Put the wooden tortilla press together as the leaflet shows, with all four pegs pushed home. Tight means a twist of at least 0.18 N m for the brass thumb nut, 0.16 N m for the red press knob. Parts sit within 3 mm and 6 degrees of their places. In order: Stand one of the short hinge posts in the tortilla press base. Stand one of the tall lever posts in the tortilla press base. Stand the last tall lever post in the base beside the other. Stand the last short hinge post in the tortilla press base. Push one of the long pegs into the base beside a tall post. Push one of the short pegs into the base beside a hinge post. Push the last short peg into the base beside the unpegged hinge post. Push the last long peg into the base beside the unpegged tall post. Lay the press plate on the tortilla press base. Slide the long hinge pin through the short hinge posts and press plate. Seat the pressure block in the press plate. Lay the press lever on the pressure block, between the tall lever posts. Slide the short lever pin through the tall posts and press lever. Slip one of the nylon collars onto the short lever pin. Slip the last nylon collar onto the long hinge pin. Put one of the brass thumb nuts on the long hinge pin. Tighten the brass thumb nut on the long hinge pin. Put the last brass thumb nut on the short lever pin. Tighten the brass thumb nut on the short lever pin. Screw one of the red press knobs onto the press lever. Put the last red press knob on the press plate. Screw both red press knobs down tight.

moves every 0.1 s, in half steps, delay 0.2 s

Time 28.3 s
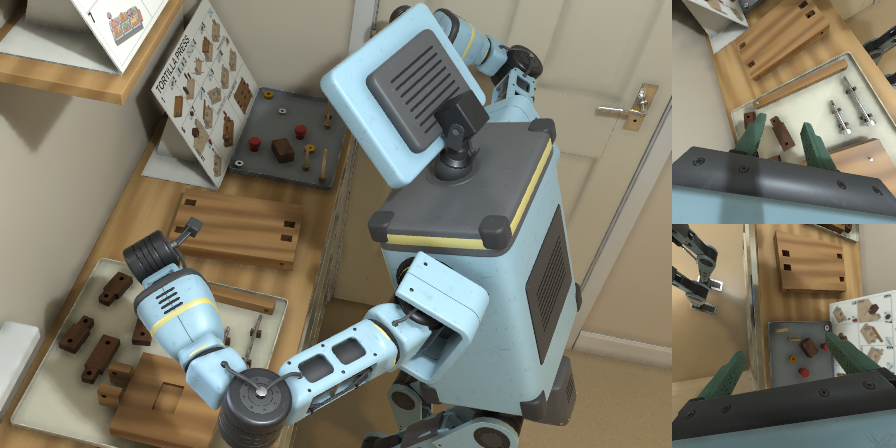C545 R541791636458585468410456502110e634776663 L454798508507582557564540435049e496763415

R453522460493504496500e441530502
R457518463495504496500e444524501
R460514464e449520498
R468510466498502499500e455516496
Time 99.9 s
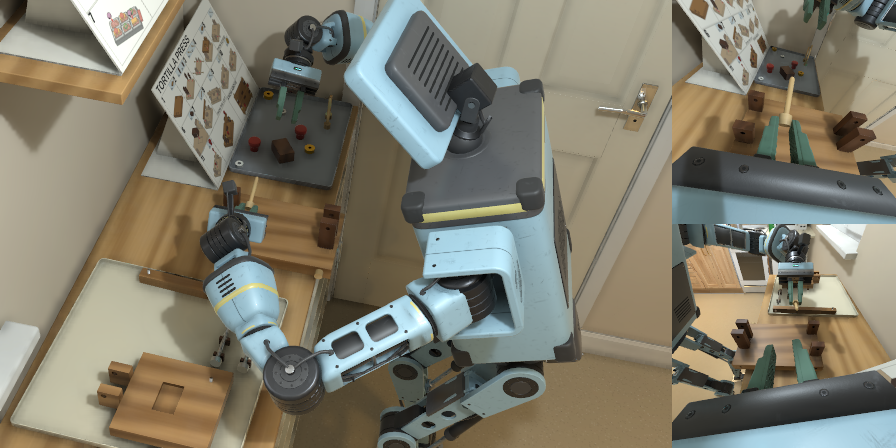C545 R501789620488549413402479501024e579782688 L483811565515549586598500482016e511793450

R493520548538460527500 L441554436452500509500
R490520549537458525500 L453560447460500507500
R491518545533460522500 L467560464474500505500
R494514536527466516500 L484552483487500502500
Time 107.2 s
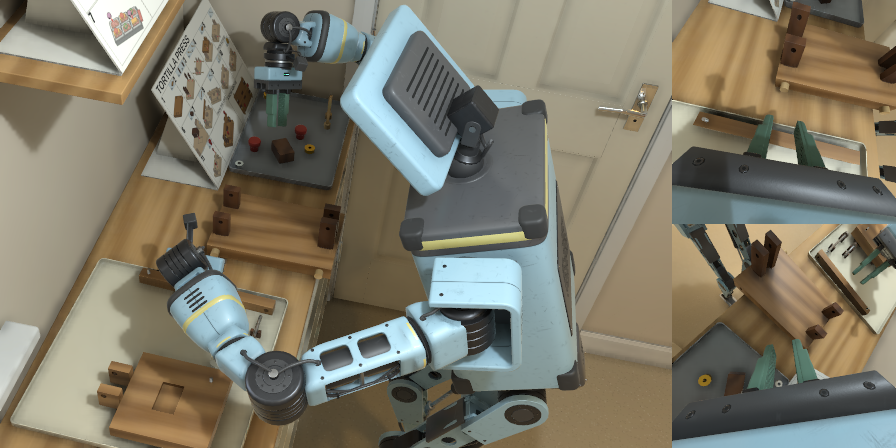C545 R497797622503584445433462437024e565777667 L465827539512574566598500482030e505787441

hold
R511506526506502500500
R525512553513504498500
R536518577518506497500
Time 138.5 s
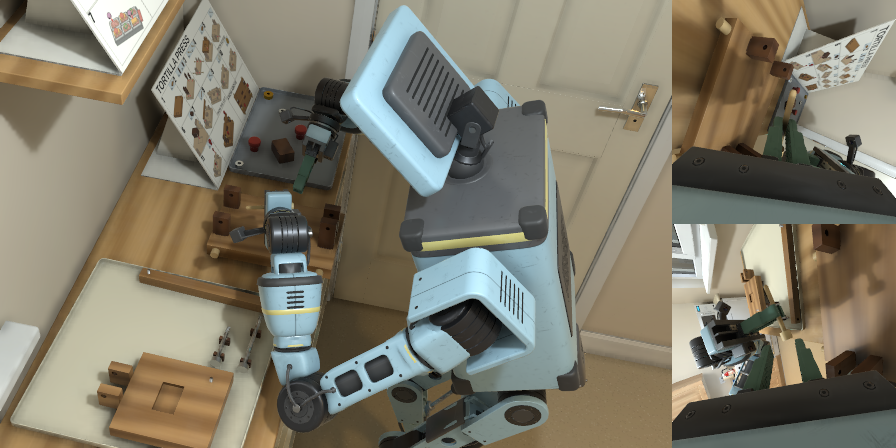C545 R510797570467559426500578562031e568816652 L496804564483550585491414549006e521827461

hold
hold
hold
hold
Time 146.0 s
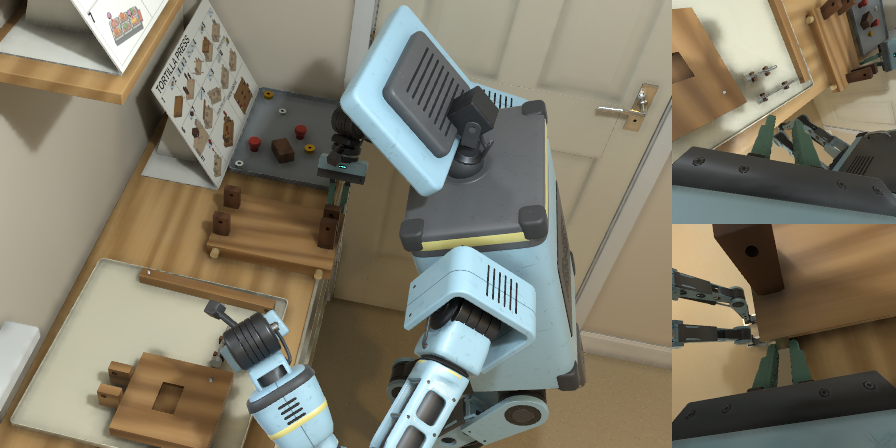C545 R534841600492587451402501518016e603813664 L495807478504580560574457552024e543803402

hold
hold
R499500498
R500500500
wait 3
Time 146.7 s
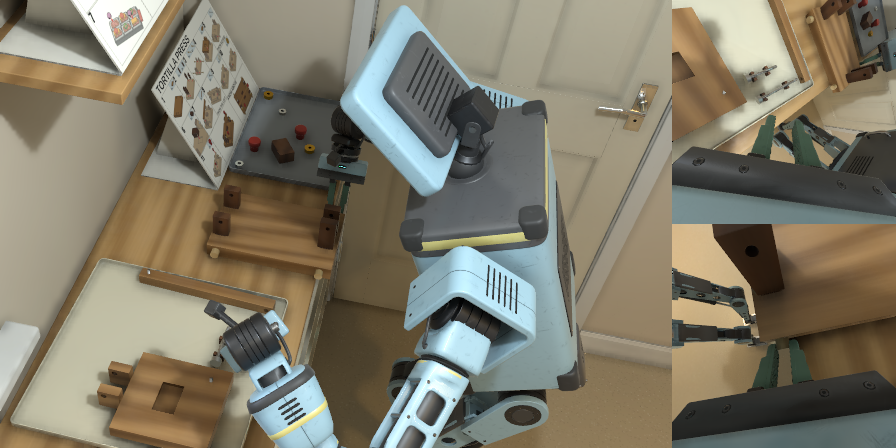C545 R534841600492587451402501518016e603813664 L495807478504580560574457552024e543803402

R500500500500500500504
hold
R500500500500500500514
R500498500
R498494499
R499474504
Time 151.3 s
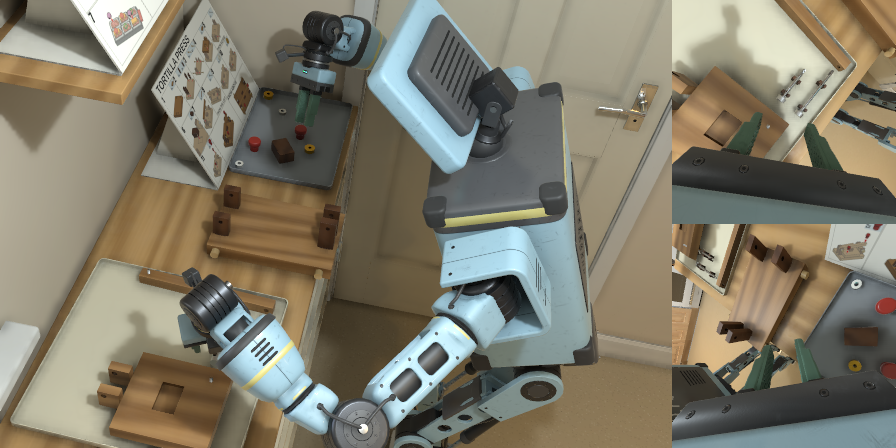C545 R511798629489585449454541579031e579792680 L473815480503595531597490522059e535791428

R488494528493544467500e497480503 L404526464473540509500
R490498520494534476500e496490501 L416530468476534506500
R495500511498518487500 L440534477482524505500
R499498504499506496500 L466532486489514503500
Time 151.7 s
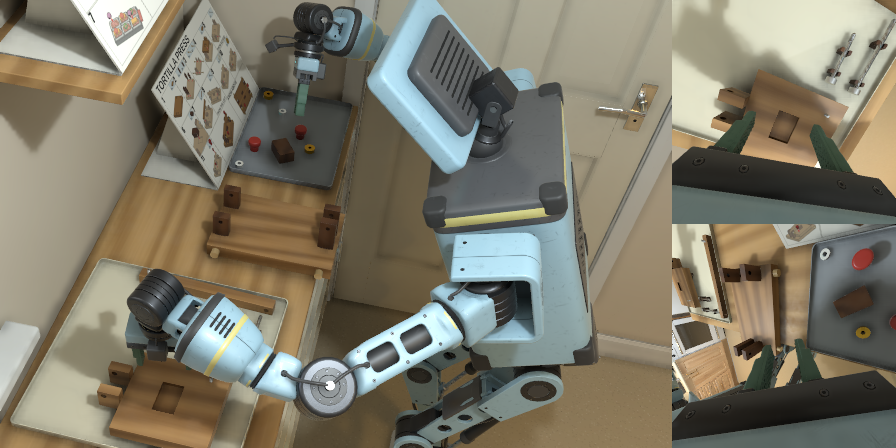C545 R509797636493584447499554584031e578788681 L452821471502600510600499492076e522784442

L485522494495506503500
L494508498499502502503
hold
hold
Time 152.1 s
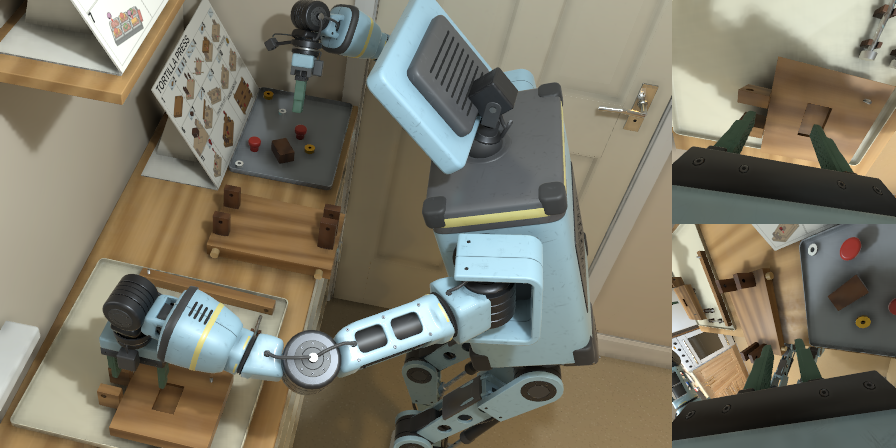C545 R508797637494584446510555583031e578787681 L443827468501600500598500479076e517782451

hold
hold
hold
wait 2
R501502498
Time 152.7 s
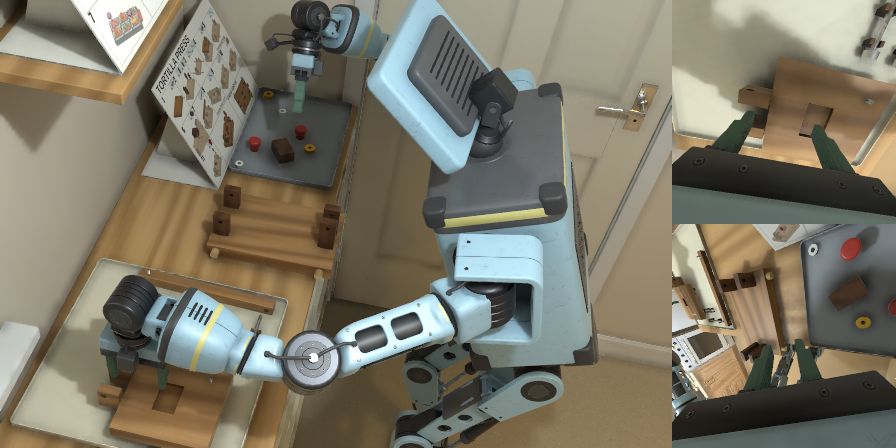C545 R508797637494584446510554583031e578787681 L443827468500600500598500479079e517782451

hold
R500500500
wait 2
L503518497
L505536495498498501500
L504544495
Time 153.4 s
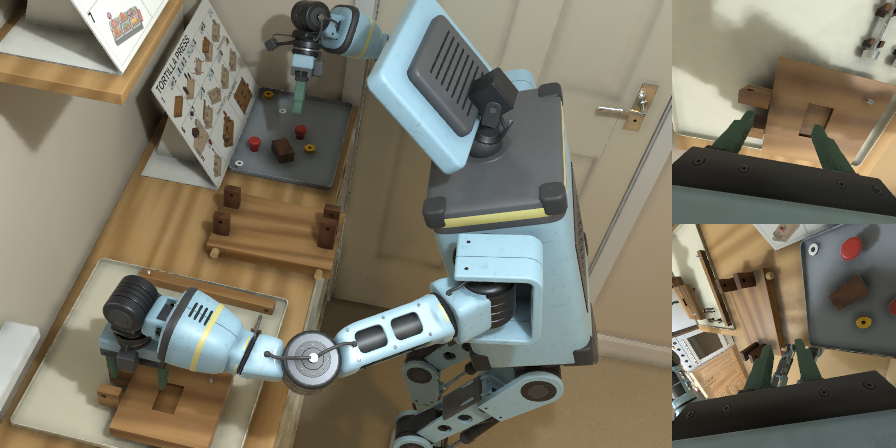C545 R508797637494584446510554583031e578787681 L443827468500600500598500479079e517782451

L501540496500500500488
L501528498
L500512500500500500460
L500502500500500500460
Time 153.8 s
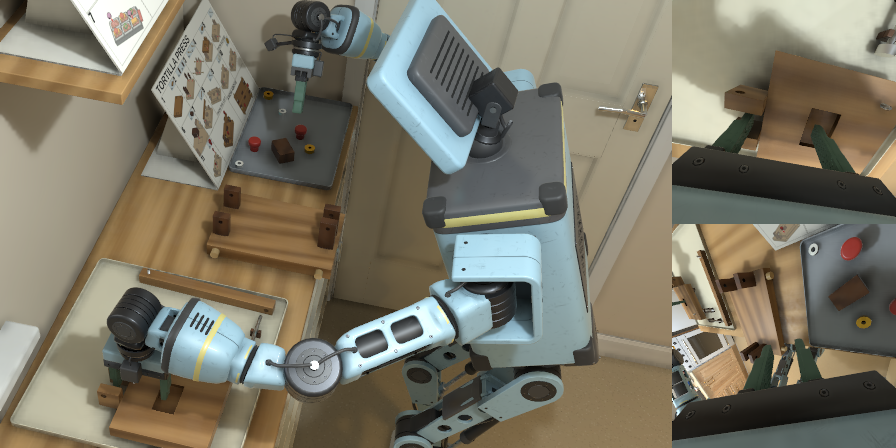C545 R508797637494584446510554583031e578787681 L444835467500600499598500480079e519786449

L500502500500500500460
L500502500500500500460
L500502500500500500460
L500502500500500500490
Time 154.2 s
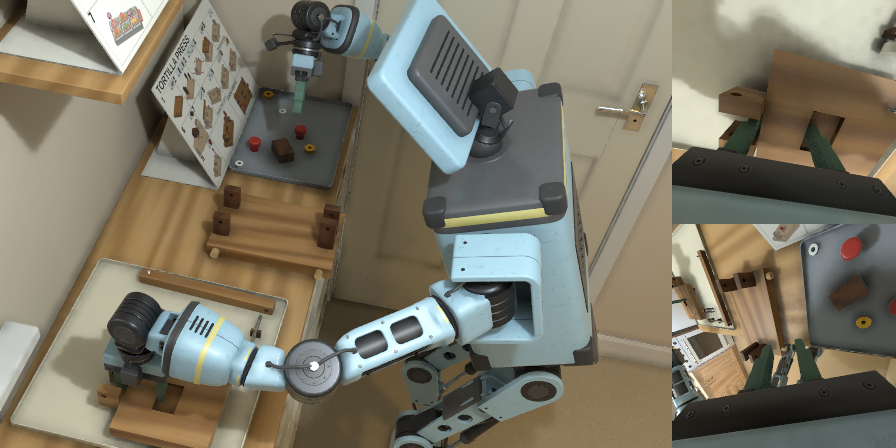C545 R508797637494584446510554583031e578787681 L444837467500600500598500479059e519787449

L500502500500500500490
L500502500500500500490
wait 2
L502490499502500509500
L505478497505500520500
L509464496507500533500
L513456498507500540500
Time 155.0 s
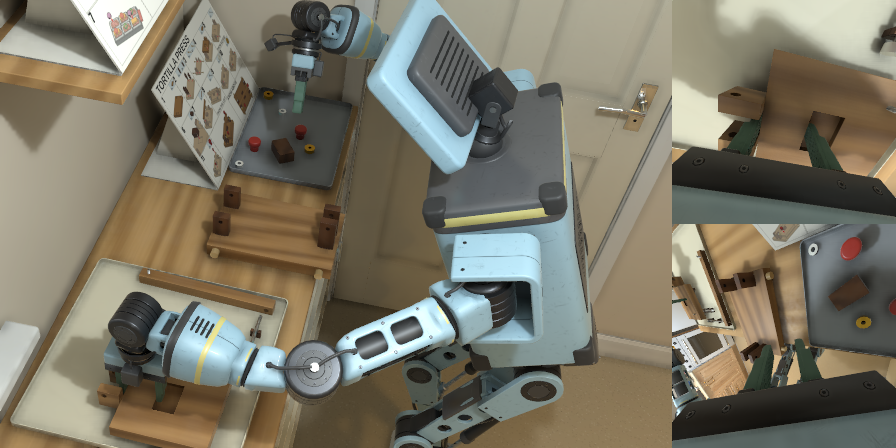C545 R508797637494584446510554583031e578787681 L444837467498600500598502479059e520787448

L518454497508502538500
L517448499507502533500
L514432510505500518500
L514422525501500504500
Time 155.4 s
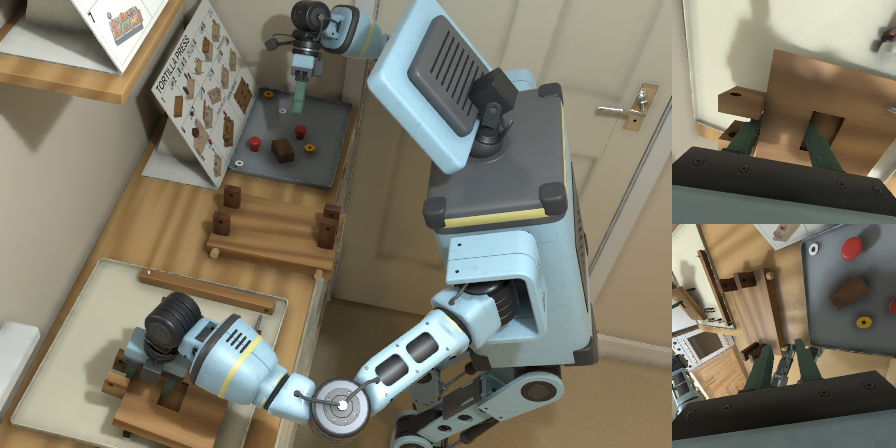C545 R508797637494584446510555583031e578787681 L447829466471596505594529480059e531789431

L519426557
L526438584
L532454600501500498500
L535468605499500496500
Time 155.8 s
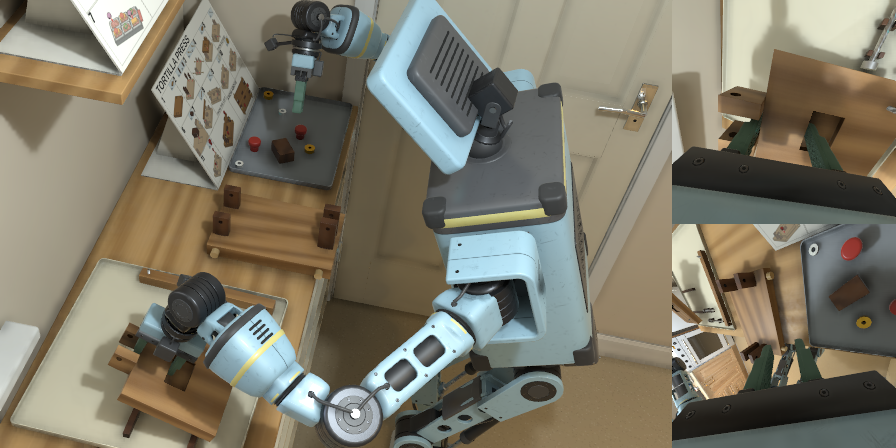C545 R508797637494584446510554583031e578787681 L449816470463593507591538481059e532786428

L535482610
L537492612499500496500
L535496610499500496500
L535496610499500496500
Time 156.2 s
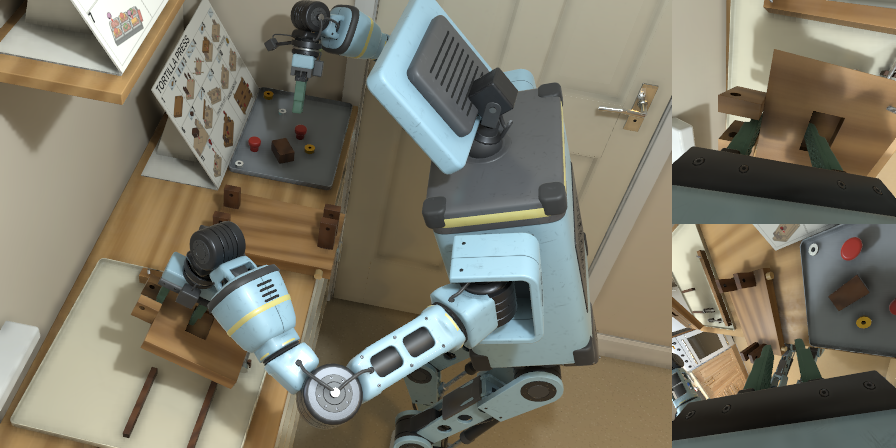C545 R508797637494584446510554583031e578787681 L457807495464593507591536481059e524785438

L537498610500500494500e466486569
L537496610500500494500e466466567
L536496608497500495500e469466572
L536496608497500495500e474468578
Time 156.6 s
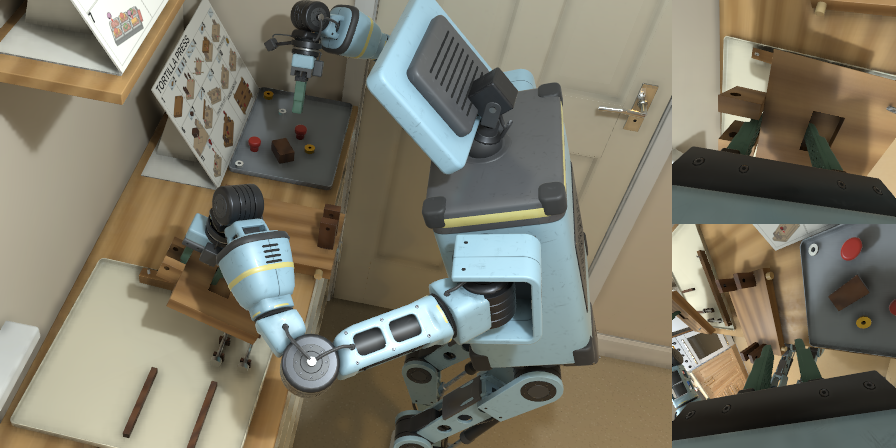C545 R508797637494584446510554583031e578787681 L465807520467594506592533482059e517785453

L535496610500500494500e478468583
L535496610e485476589
L538498608499500496500e491486599
L538496608499500496500e496470595
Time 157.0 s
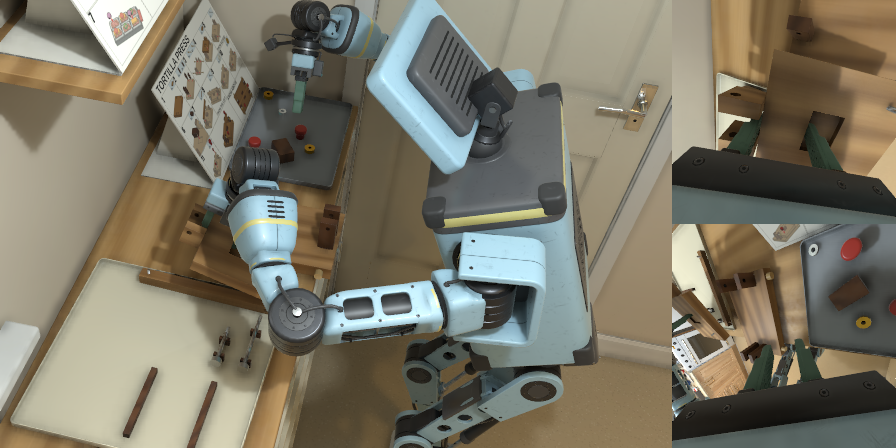C545 R508797637494584446510554583031e578787681 L472807541470595505593531482059e511777471

L535502604499500496500e502470590
L530506594499500496500e506486587
L526520578e510504574
L519532559e511512555
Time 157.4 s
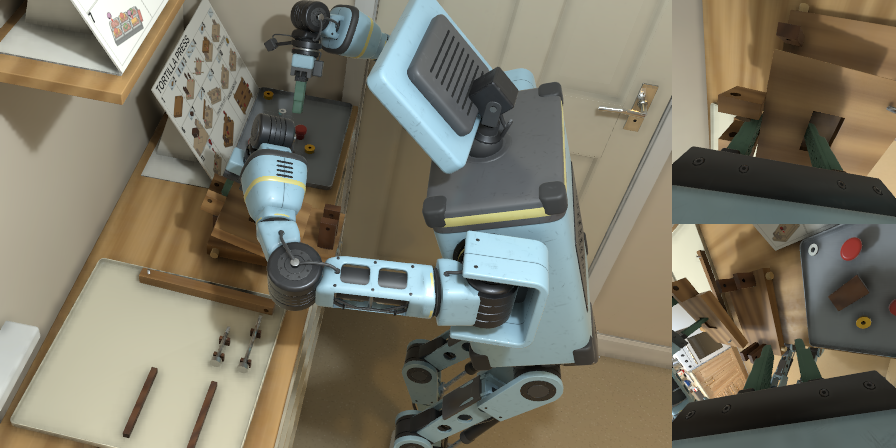C545 R508797637494584446510554583031e578787681 L481808568472596504594528483059e510772492

L511538536e508514529
L504540516e504520514
L501524504499500496500
hold
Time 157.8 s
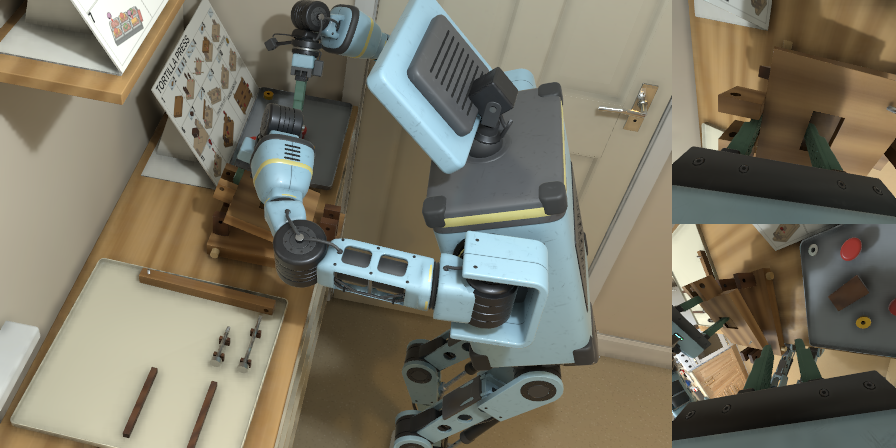C545 R508797637494584446510554583031e578787681 L485815582473596504595527483059e512774504

L502496499
hold
hold
hold
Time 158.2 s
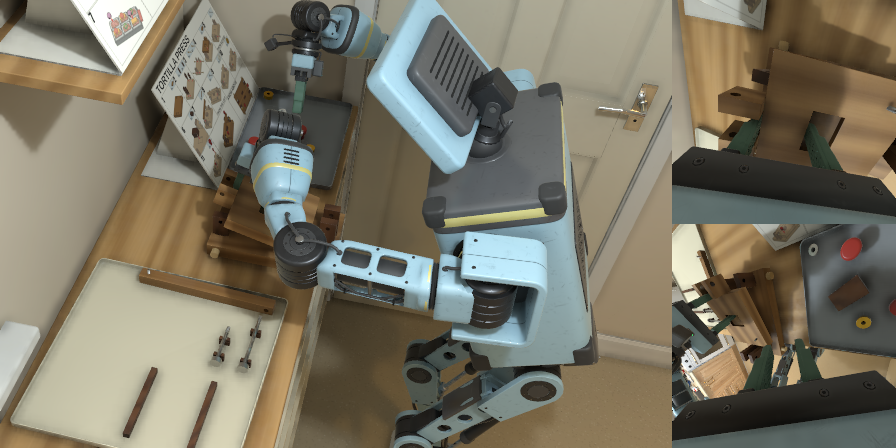C545 R508797637494584446510554583031e578787681 L485819583474597504595526483059e512776505

L512506503513500489500
L522514504524502480500
L516514501518502482500
L504506499505502489500
L501502496
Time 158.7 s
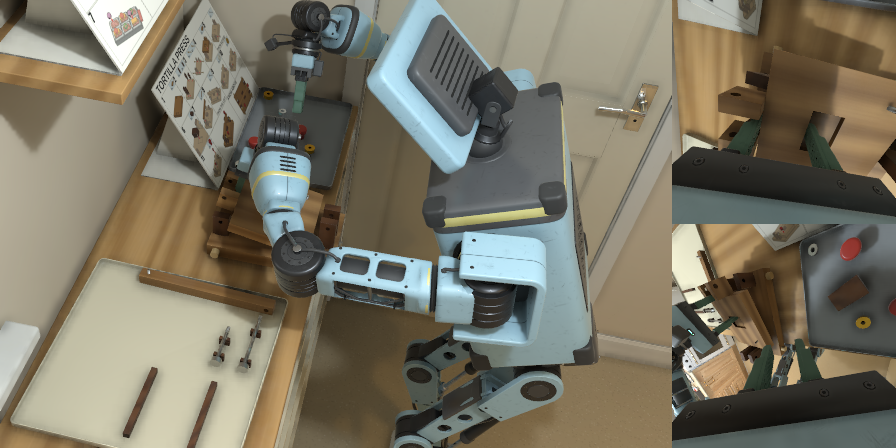C545 R508797637494584446510554583031e578787681 L487821583481597514597521484059e512780501

L500500494497500495500
L502504494492500498500
L502508499485500500500
L501514504482500497500
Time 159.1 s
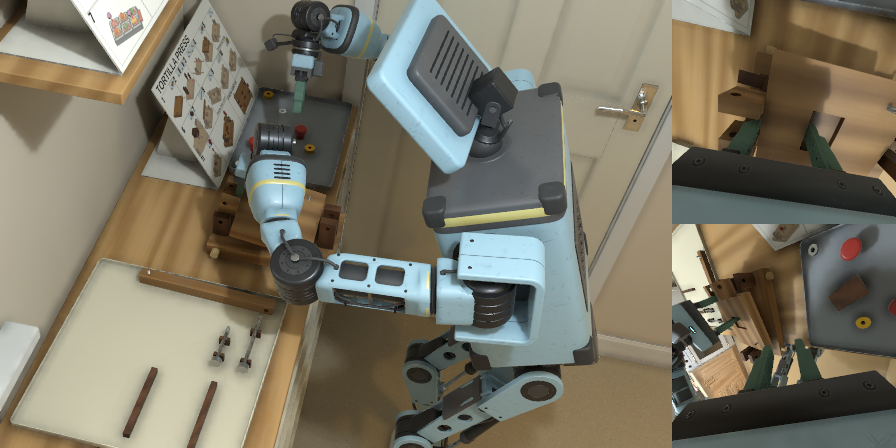C545 R508797637494584446510554583031e578787681 L487823583486598515597517484059e512782500

L501516504481500493500
L503510503
L502500501497500497500
hold
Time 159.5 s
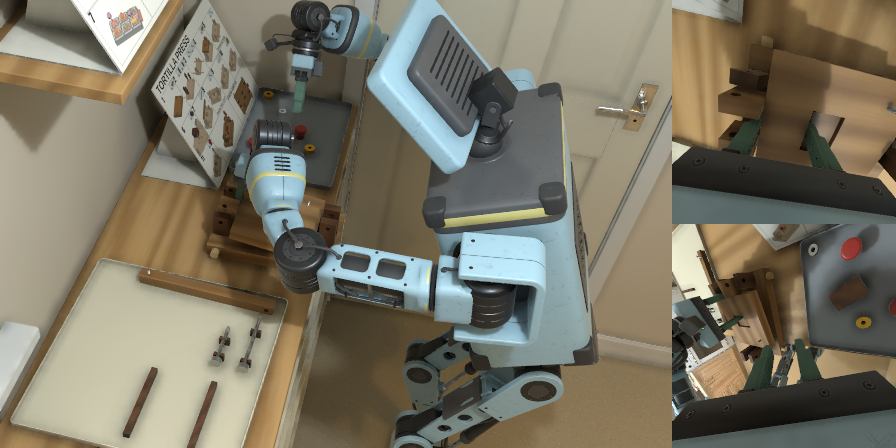C545 R508797637494584446510554583031e578787681 L487826583487599503597513482059e513781507

hold
L502506501499500489500
L500516500497500482500
L499520502497500482500
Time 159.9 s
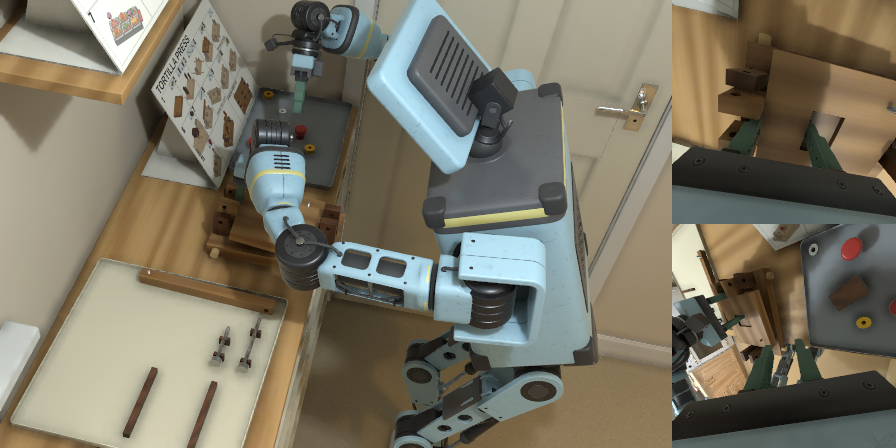C545 R508797637494584446510554583031e578787681 L487827583488599502597512482059e513780508

L500516500496500484500
L500510500
L500506500
hold
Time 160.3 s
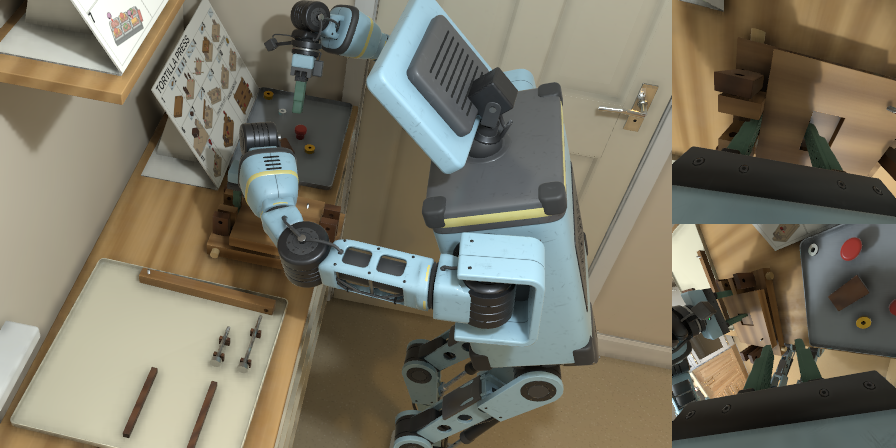C545 R508797637494584446510554583031e578787681 L487832583499600499598500481059e515782511

hold
hold
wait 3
L501498498501500498506
hold
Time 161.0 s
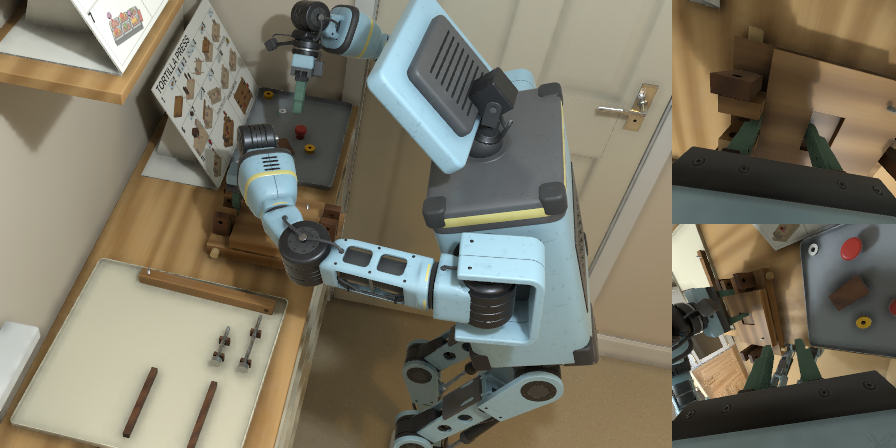C545 R508797637494584446510554583031e578787681 L487833583500600499598500481059e515782512

L500502500499500502514
L500494500
L502482499
L502452501
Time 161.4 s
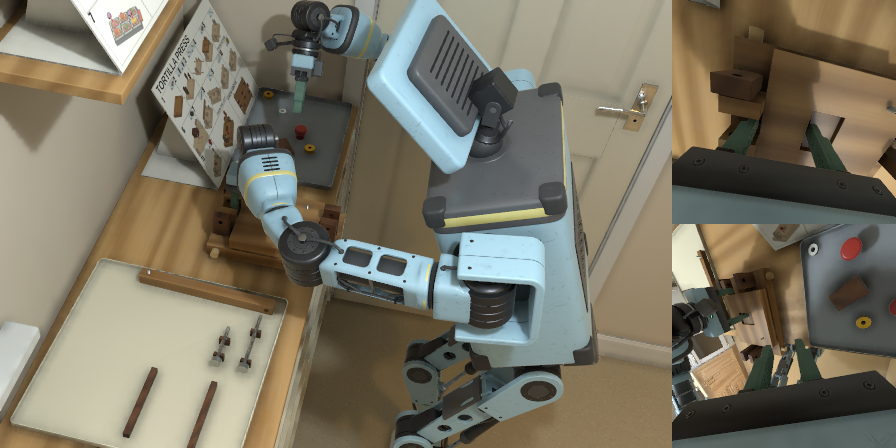C545 R508797637494584446510554583031e578787681 L487833583500600499598500481073e515782512

L502428494501500498497
L502436465507500498500
L501460432516500496496
L500490404520500495500
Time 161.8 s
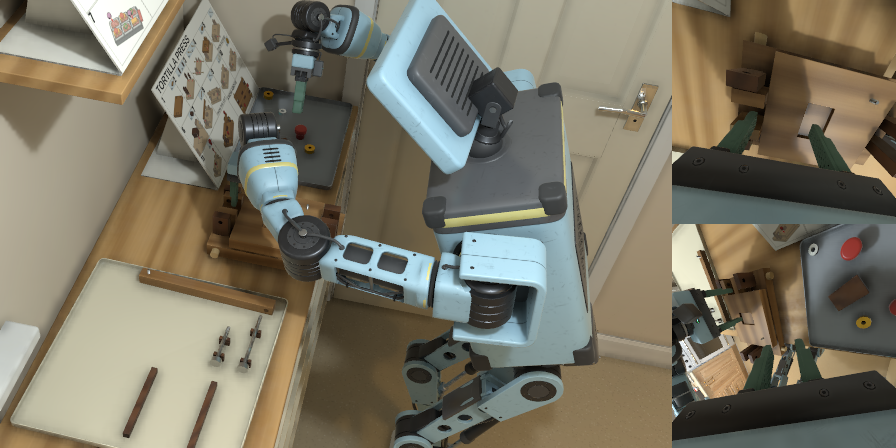C545 R508797637494584446510554583031e578787681 L487823583500600499598500481070e514778511

L502510390523500494496
L504518389523502492500
L504518389524502494495
L503518388524502494500
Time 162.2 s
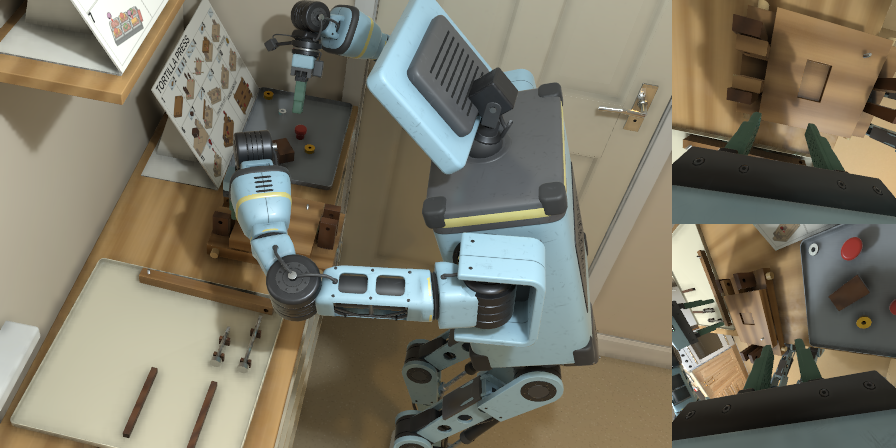C545 R508797637494584446510555583031e578787681 L487819564502599514598500481062e510782485

L503516387523500494496
L503516387523500494500
L503516388524502494496
L503516388524502494500
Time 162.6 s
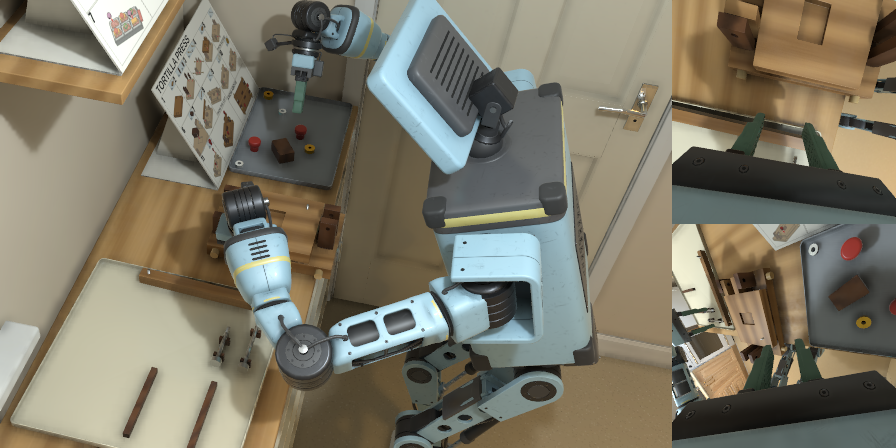C545 R508797637494584446510555583031e578787681 L488822539506595531598500481053e517790455

L503514388524502494496
L503514388524500494500
L502514390523500494496
L500518396523502494500
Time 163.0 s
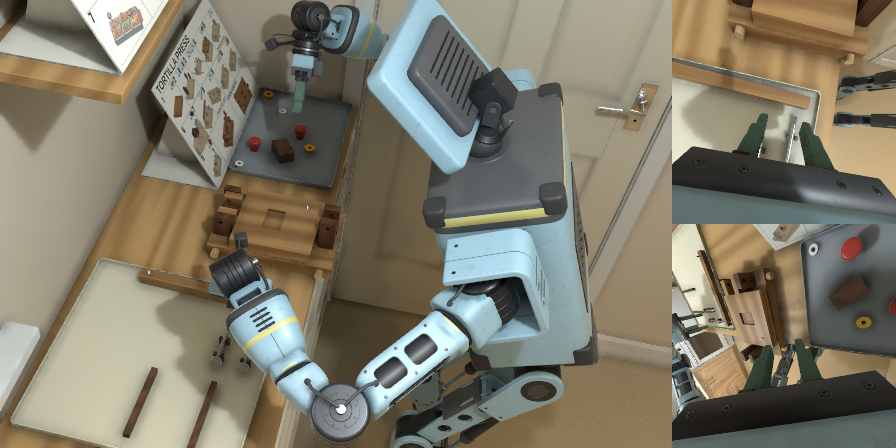C545 R508797637494584446510555583031e578787681 L488825514510587549598500479045e533793431

L500522406520502495500
L500528434513500498500
L500532463509500498500
L501522484
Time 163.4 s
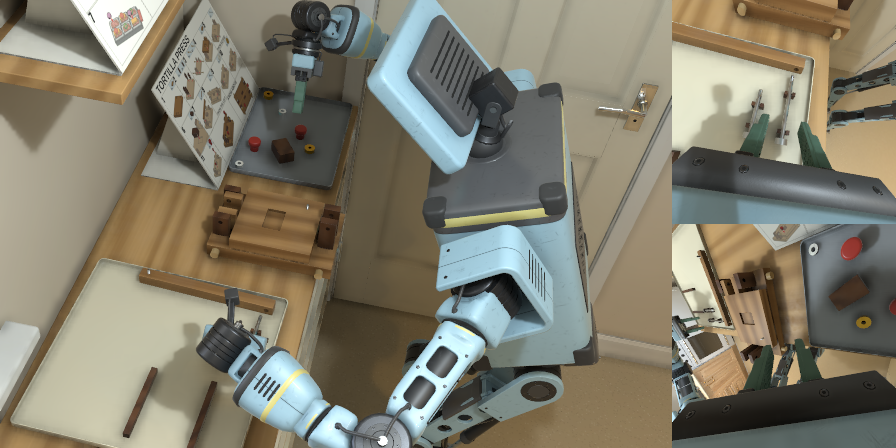C545 R508797637494584446510555583031e578787681 L488829491513577563598500479041e548791417

hold
hold
hold
L501516504
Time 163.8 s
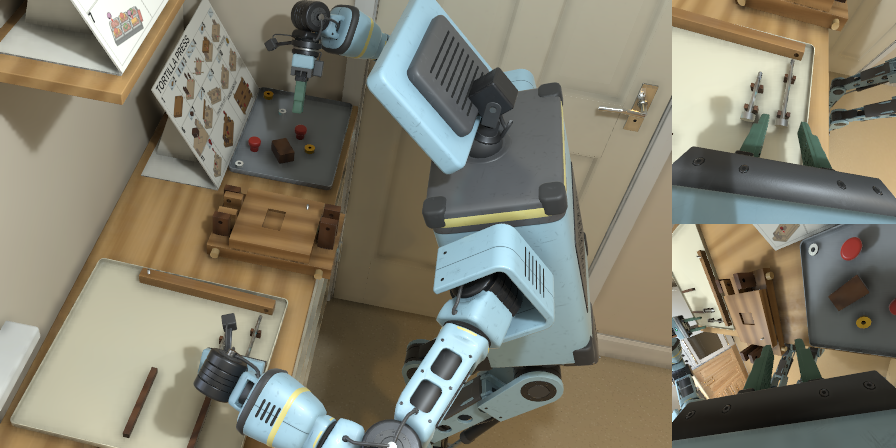C545 R508797637494584446510554583031e578787681 L489834485514574566598500479041e550792416

L500532506498498499500
L499540504
L498536499500500500490
L500524500
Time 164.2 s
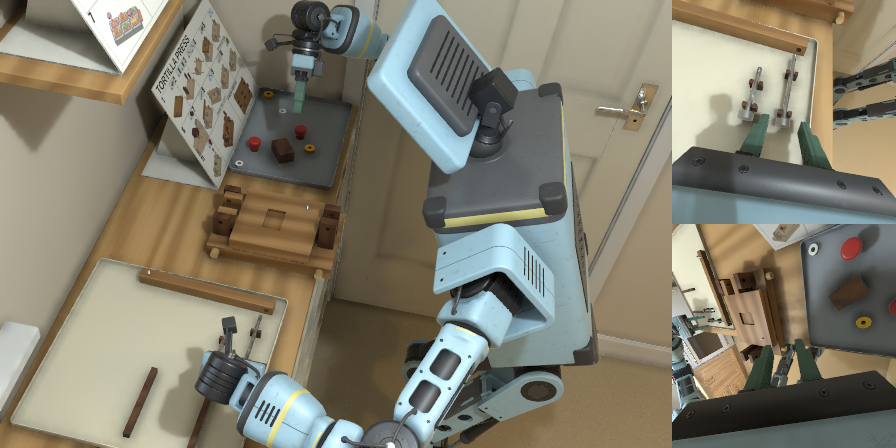C545 R508797637494584446510554583031e578787681 L489838486513575565598500480041e550793416

L501510502500500500463
hold
L499502502
hold
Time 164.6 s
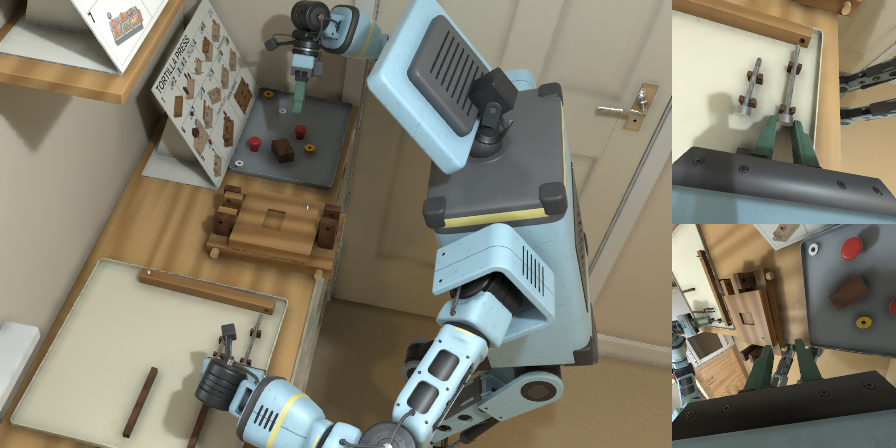C545 R508797637494584446510554583031e578787681 L489843486513575565598500480021e550795417

hold
L499478502
L498454506
L489438524499500496500
L476436549499500489500
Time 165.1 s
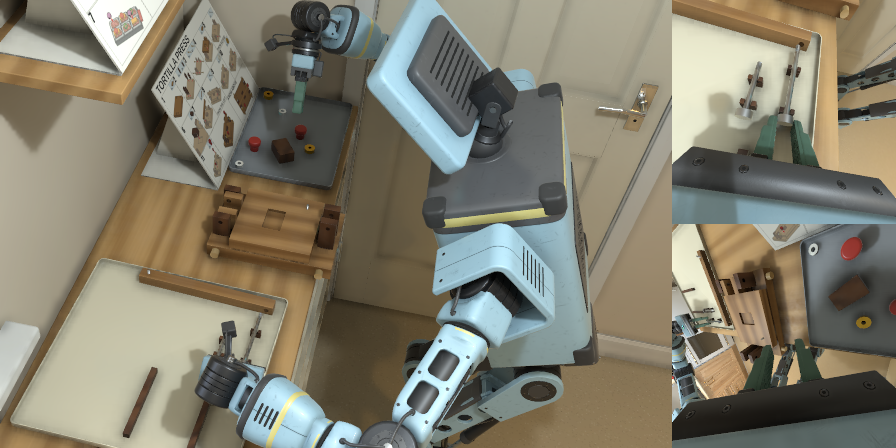C545 R508797637494584446510554583031e578787681 L488839487513575565598500480021e550795417

L460454574499500483500
L453474591497498481500
L450482596497498481500
L450482596497498482500
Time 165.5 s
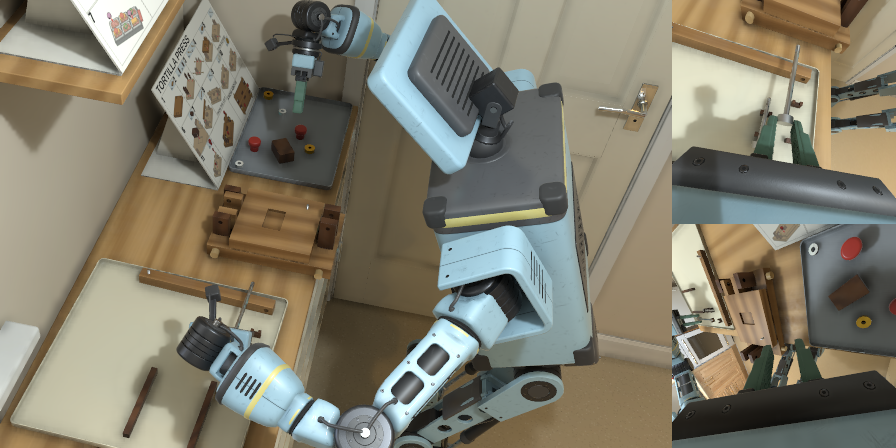C545 R508797637494584446510554583031e578787681 L482828499521574564597490480021e540795424

L452484597497498482500
L452486595497498482500
L454494589495500482500
L457506579496500484500
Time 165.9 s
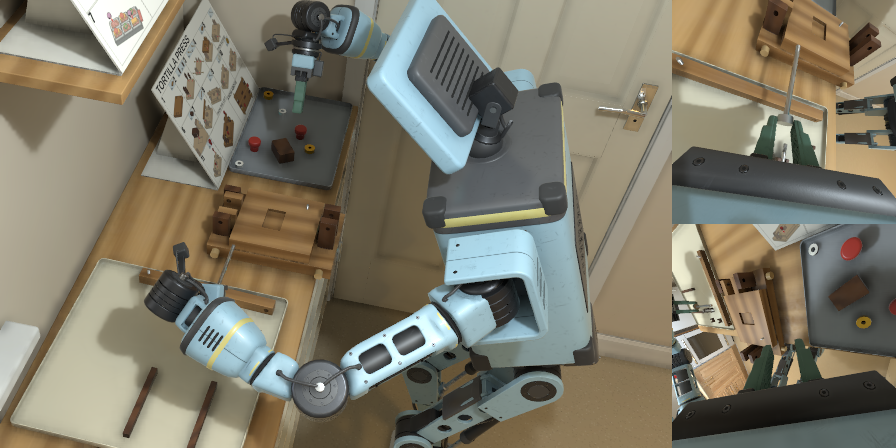C545 R508797637494584446510554583031e578787681 L471825521531572563595475482021e523796446

L472522554498498491500
L487532525499498496500
L495524505
hold
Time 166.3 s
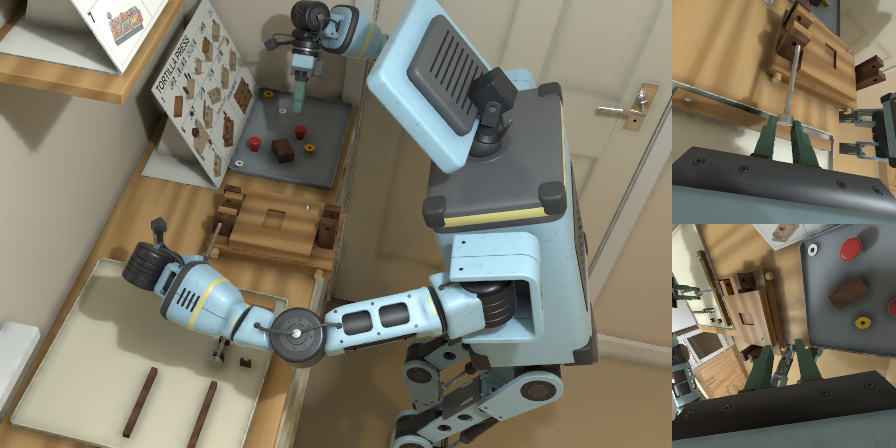C545 R508797637494584446510554583031e578787681 L464828536538570561592465483021e513791470

hold
hold
L500500500
L501500504499500502500
L502498509
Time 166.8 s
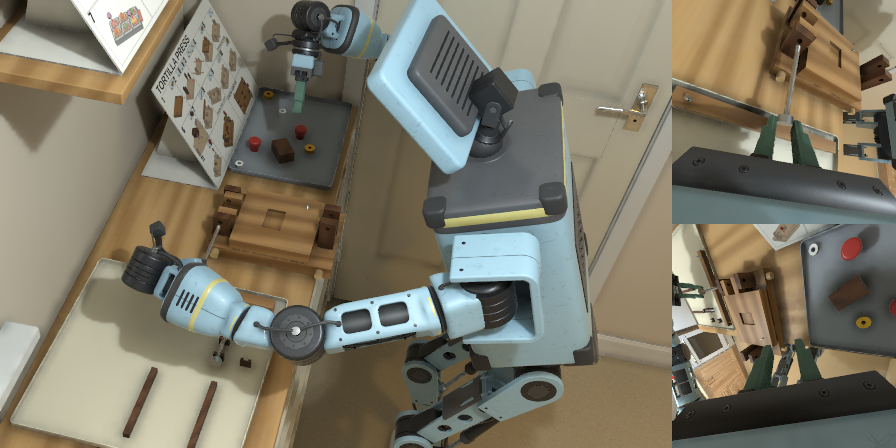C545 R508797637494584446510554583031e578787681 L464830536538570561592464483021e513792472

L503498511
L503498511502500501500
L501500511
L502500509
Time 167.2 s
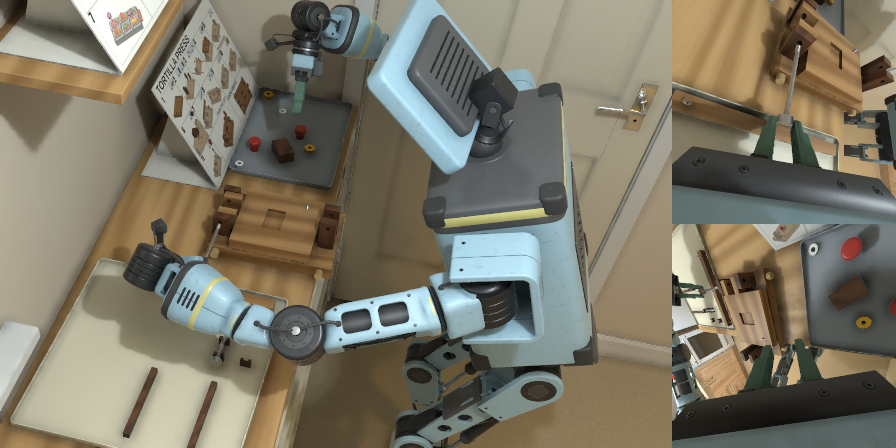C545 R508797637494584446510554583031e578787681 L464829537538570561592465483021e513792472

L501500511
L501500511
L503500511
L503500511
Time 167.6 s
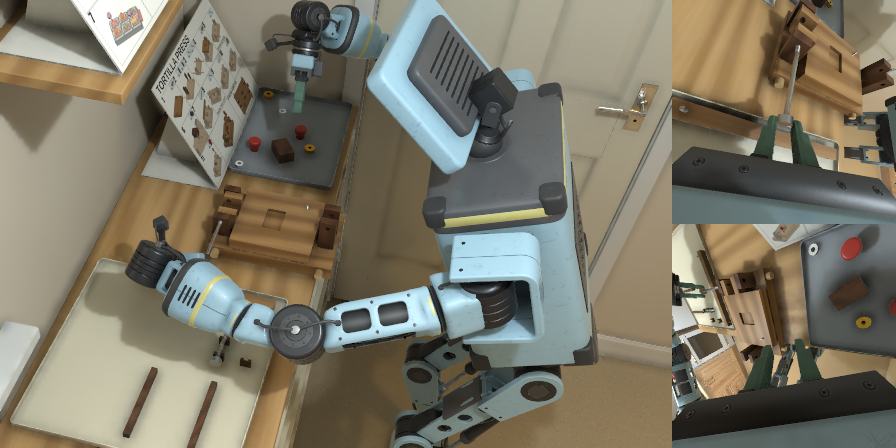C545 R508797637494584446510554583031e578787681 L464829540537570561592466483021e513792473

L502500509
L502498509
L501498511
L501500511
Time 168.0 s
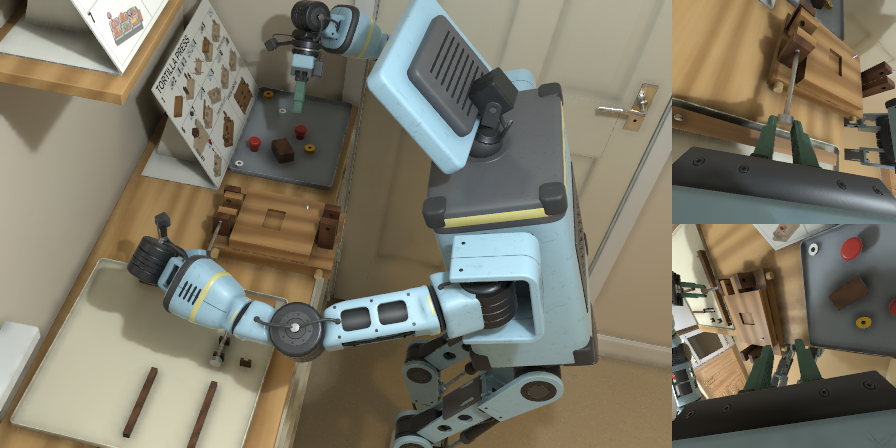C545 R508797637494584446510554583031e578787681 L465829542537570561592466483021e513793474

L502500507
hold
hold
L500500500
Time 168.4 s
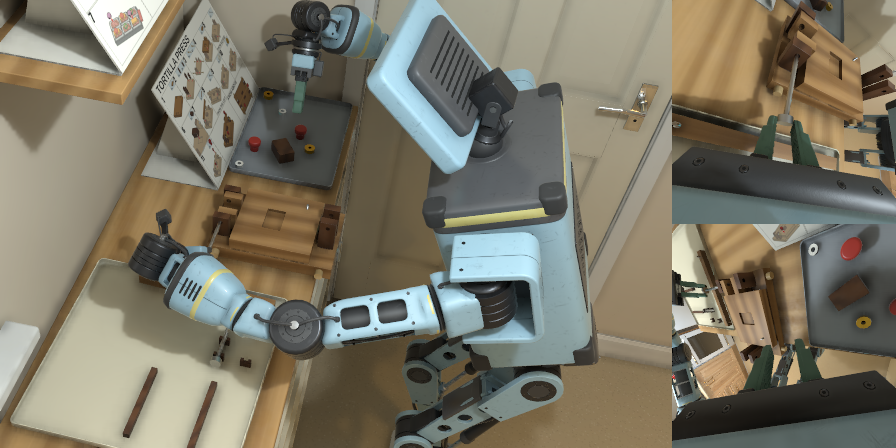C545 R508797637494584446510554583031e578787681 L465829544537570561592466483021e513793475

hold
L502500509
L504500522
L506500531
L505498533
